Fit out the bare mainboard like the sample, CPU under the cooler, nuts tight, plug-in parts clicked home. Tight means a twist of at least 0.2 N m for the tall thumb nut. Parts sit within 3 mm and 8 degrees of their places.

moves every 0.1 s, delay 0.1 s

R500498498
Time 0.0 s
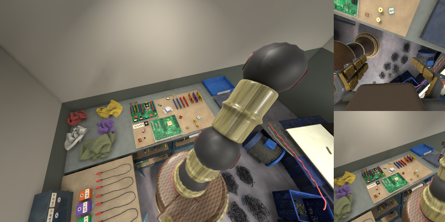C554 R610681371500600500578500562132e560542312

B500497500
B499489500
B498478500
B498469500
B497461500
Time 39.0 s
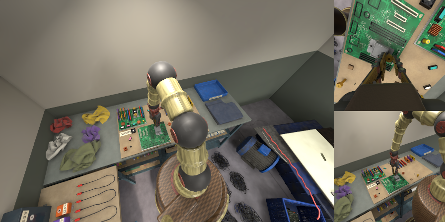C554 R479738390501600500435501576023e498575347

R500498499500558500500
R500498499501558500500
R499498499501558500500
R499498500500557500500
R499498500500557500500
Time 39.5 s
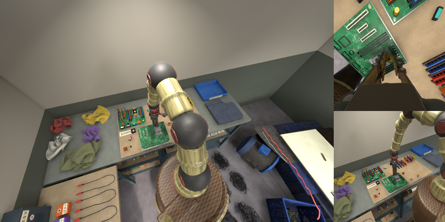C554 R479738390501600500532500595022e497575347

R499498500501558500500
R499498500501558500500
R499498500501558500500
R499498501501558500500
R499498501501558500500
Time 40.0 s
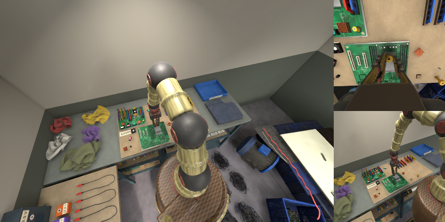C554 R479738390501600499598500520022e497576347

R499498501501558500500
R500498501501558500500
R500498501501558500500
R500498501501557499500
R500498501501557499500
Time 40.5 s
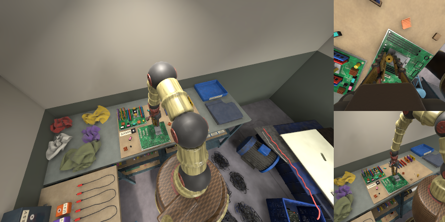C554 R479738390500600499567499426022e498576347

R500498501501558500500
R501498501501558500500
R501498501501558500500
R501498501501558500500
R501498501501558500500
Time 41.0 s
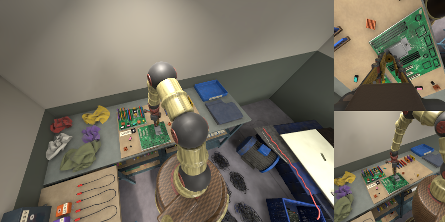C554 R479738390500600499461499408022e498576347

R501498500501554499500
R501498500500535499500
hold
R501498500501502500500
hold
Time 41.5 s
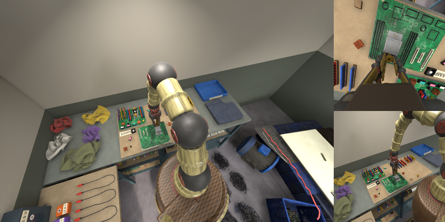C554 R479738390500600499420500440022e498576347

hold
R501498500500500500511
hold
hold
hold
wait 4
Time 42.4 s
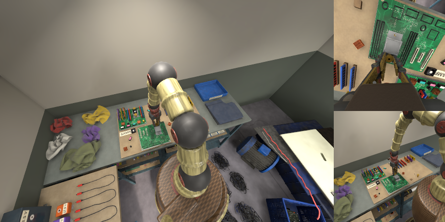C554 R479738391500600500420500440025e498576347

hold
hold
R501498498500495500500
R501498499500475500500
R501499499500453500500
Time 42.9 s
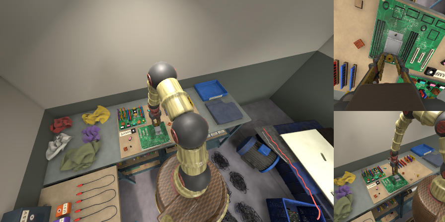C554 R479738390500600500424500435033e498575347

R500499499500441500500
R500499499500438500500
R500498499500437500500
R501498499500438500500
R501498499500438500500
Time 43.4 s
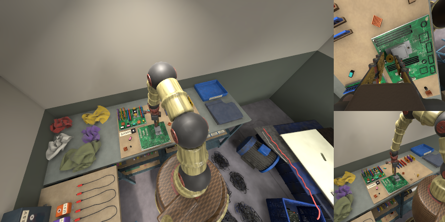C554 R479738391500600500520499402033e498576347

R501498499500438501500
R500499499499438500500
R500499499500438500500
R500499499500438500500
R501498498500438500500
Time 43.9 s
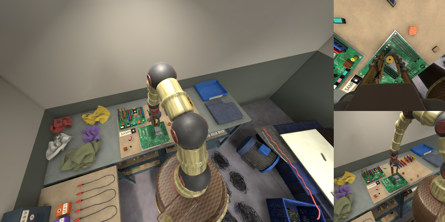C554 R479738391500600499593499464033e498576347

R501498499500438500500
R501498499500438500500
R500498499500438500500
R500499499500438500500
R500499499500438500500
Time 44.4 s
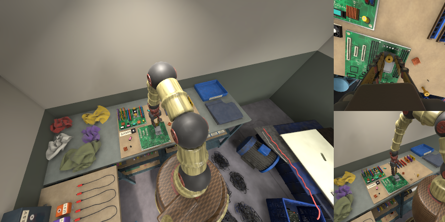C554 R479738390501600500573500568033e498576347

R501499499499438500500
R501498500500437500500
R501498500500438500500
R500498499500438500500
R500498499500442500467
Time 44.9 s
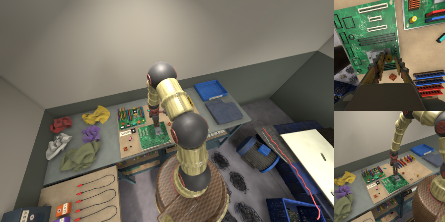C554 R479738391501600500471501596033e498576347

R500498499500462500500
hold
hold
hold
hold
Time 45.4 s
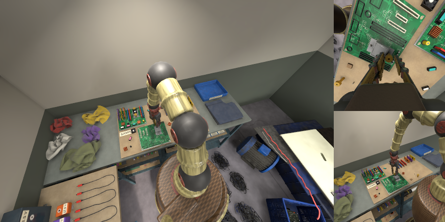C554 R479738391501600500425501566031e497576347

hold
hold
hold
hold
hold
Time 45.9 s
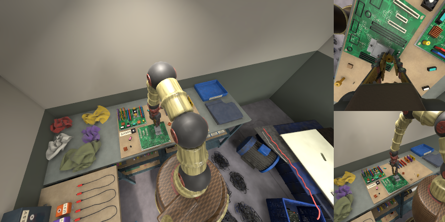C554 R479738391501600500425501566023e497576347

hold
R500498499500504500500
R500499499500524500500
R500499499500547500500
R500499499501560500500
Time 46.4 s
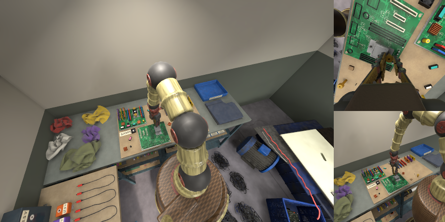C554 R479738391501600500442501581022e497576347

R500499499501562500500
R500499499500562500500
R500499500500563500500
R500499500501563500500
R500499500501563500500
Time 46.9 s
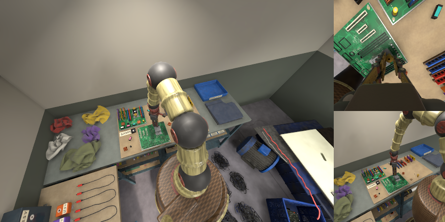C554 R479738391501600499536501593022e497576347

R500499500501563500500
R500499500501563500500
R500498500501563500500
R500498500501563500500
R500498500501563500500
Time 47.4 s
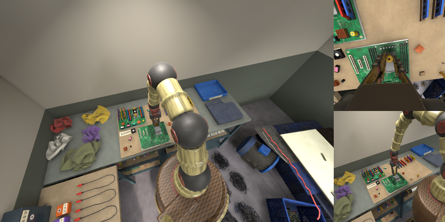C554 R479738391500600499600500497022e498576347

R500498500501563499500
R500498500501562499500
R500498501501562500500
R500498501500563500500
R500498501500563500500
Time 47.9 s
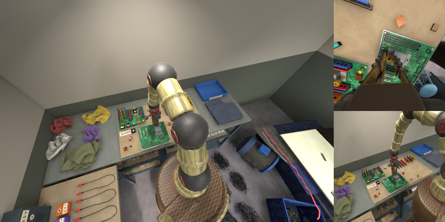C554 R479738390500600499551499414022e498576347

R500498501501563500500
R500498501501563500500
R500498501501563500500
R501498501501559499500
R501498500500538499500
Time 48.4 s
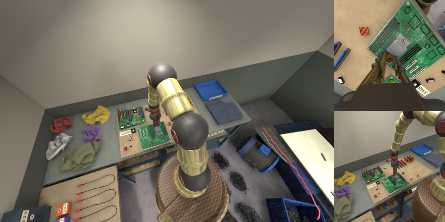C554 R479739391500600499445499417022e498576347

hold
R501498500501503500500
hold
hold
R501498500500500500511
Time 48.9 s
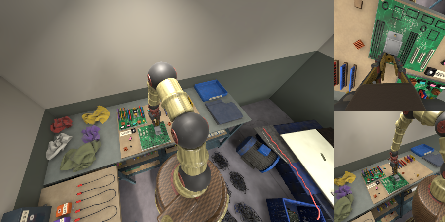C554 R479739390500600499420500440022e498576347

hold
hold
hold
hold
hold
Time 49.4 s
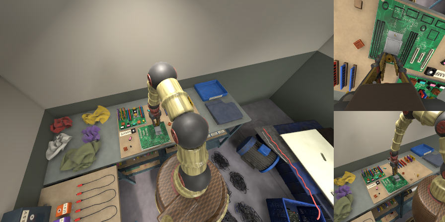C554 R479738391500600499420500440027e498576347

hold
hold
R500499499501496500500
R500499499501475500500
R501499499500452500500
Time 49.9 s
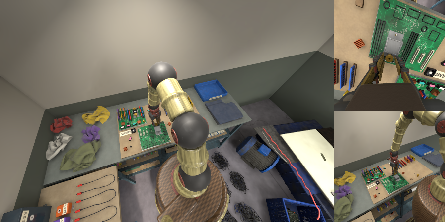C554 R479739391500600500424500435033e498576347

R501498499500440500500
R500498499500438500500
R500498499500438500500
R500499499500438500500
R501499499499438500500
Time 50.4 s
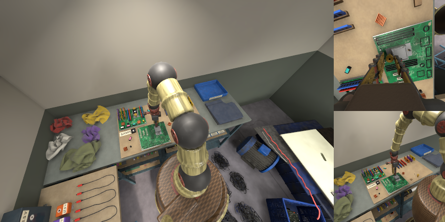C554 R479738391500600500520500402033e498576347

R501499499499438500500
R501498499500438500500
R501498499500438500500
R500498498500438500500
R500498499500438500500
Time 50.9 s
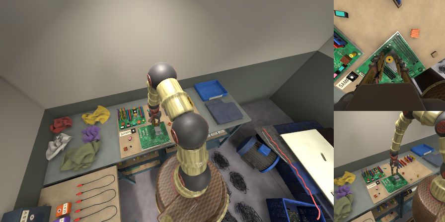C554 R479738391501600499597499475033e498576347

R501499499500438500500
R501499499499438500500
R501499499499438500500
R500498500500438501500
R500498499500438501500
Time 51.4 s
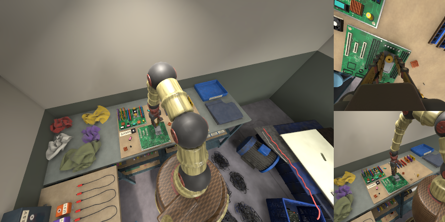C554 R479739391501600499565500576033e498576347

R501498498500438500500
R501499499500438500500
R500499499500438500500
R500498499500438500500
R500498499500442500467
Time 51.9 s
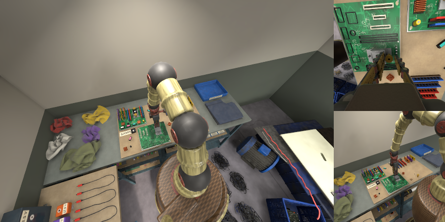C554 R479739390501600499451501587033e498576347

R500498499500462500500
hold
hold
hold
hold
